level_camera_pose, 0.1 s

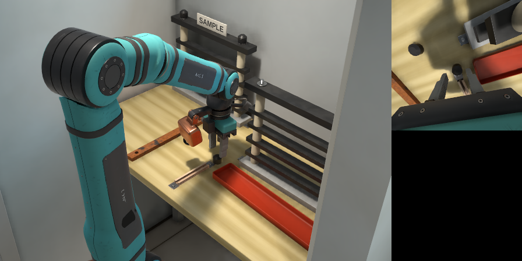R 68 896 1191, 0 100 0, 54 0 -84, 43. Camera 945, 0 57 82, 100 0 0
R517724548500600500554500416043

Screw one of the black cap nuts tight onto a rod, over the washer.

R517728547
